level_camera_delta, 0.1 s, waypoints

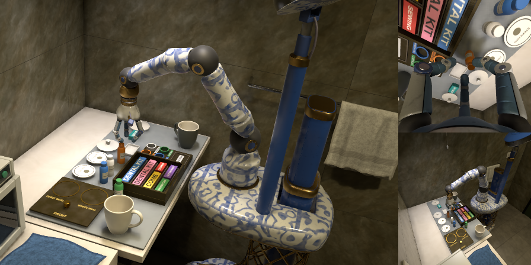R -185 837 1416, -1 100 1, -96 -1 28, 35, tips 0 -27 146, 22 13 145, -22 13 146. Base. Camera 1798, 6 48 87, 99 -11 0

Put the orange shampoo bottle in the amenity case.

R474515521499500500503t500499501i502501501m498501501 B500500500
